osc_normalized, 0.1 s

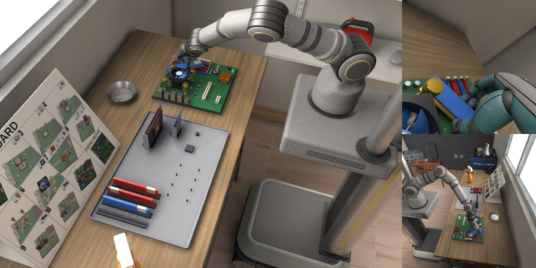R 574 -134 35, 3 -4 -100, 57 -82 5, 27, tips 13 19 104, 21 58 106, 6 59 105. Base. Camera 205 906 926, 18 -63 -76, -95 -31 3

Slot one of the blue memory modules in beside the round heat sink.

[0.001, -0.009, 0.006, 0.000, 0.000, 0.000, 0.73, 0.000, 0.000, 0.000, 0.000, 0.000, 0.000, 0.000, 0.000, 0.000, 0.000, 0.000, 0.000]
